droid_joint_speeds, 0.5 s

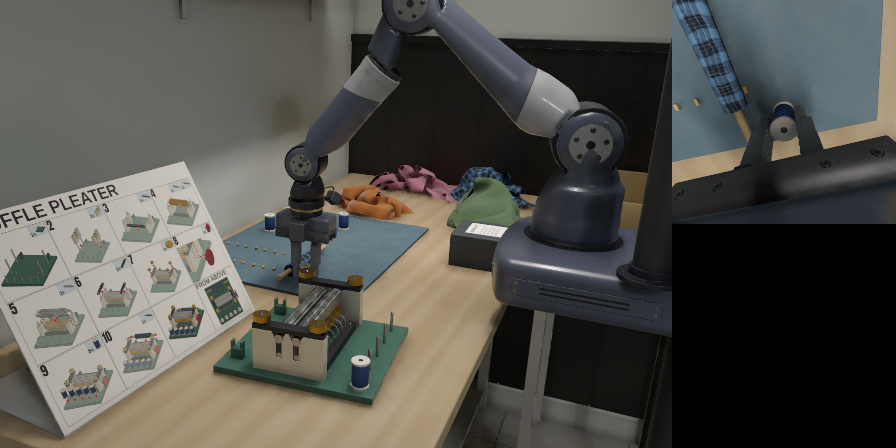R joints -11 60 81 0 39 97, 539 91 36, 0 0 -100, -100 -5 0, 26. Torso joints 578. Base. Camera 5 1119 510, 40 -87 -31, -91 -42 2

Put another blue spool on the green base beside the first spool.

[0.00, -0.07, 0.02, 0.01, 0.04, -0.01, 0.81, 0.000, 0.000, 0.000, 0.000]
